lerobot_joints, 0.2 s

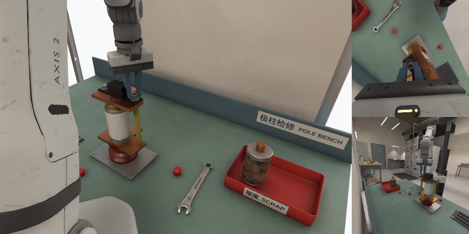R joints -70 24 104 0 52 154, 231 480 265, 0 -1 -100, -99 -12 0, 16. Torso joints 526. Base. Camera 162 -135 594, 25 79 -56, 95 -30 0
{"j1.pos": -70.3, "j2.pos": 23.7, "j3.pos": 104.3, "j4.pos": 0.1, "j5.pos": 52.2, "j6.pos": 153.5, "grip.pos": 15, "t1.pos": 525.8, "forward.pos": 0.0, "left.pos": 0.0, "turn_left.pos": 0.0}

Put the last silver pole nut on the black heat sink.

{"j1.pos": -70.3, "j2.pos": 23.6, "j3.pos": 104.0, "j4.pos": 0.1, "j5.pos": 52.8, "j6.pos": 153.5, "grip.pos": 28, "t1.pos": 526.1, "forward.pos": -0.1, "left.pos": 0.0, "turn_left.pos": 0.0}
